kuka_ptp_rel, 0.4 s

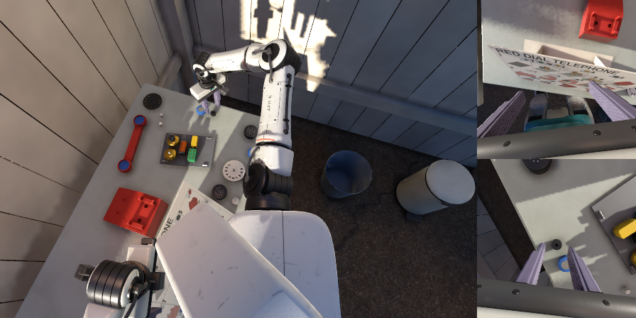R joints 38 104 -76 83 -71 55 23, 238 -669 57, 0 0 -100, 75 66 0, 44. L joints 111 8 -82 106 -67 94 -80, 302 -32 318, 0 0 -100, 0 -100 0, 128. Torso joints 390. Base. Camera 103 -60 1058, 2 -36 -93, -100 -3 -1

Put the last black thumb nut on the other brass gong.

R: PTP_REL {A1 -1.35, A2 -2.86, A3 -1.58, A4 -1.91, A5 -0.48, A6 -2.92, A7 0.25}
